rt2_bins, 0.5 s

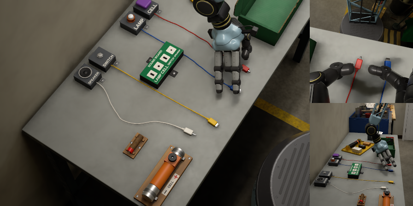R 485 -55 40, -50 6 -86, 3 100 6, 29, tips 0 -27 158, 30 125 157, 0 25 160, -30 124 157. Camera 338 886 1456, 22 -43 -88, -91 -41 -3

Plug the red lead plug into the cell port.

0 126 127 119 128 128 128 206 128 128 128 128 128 128 128 128 128 128 128 128
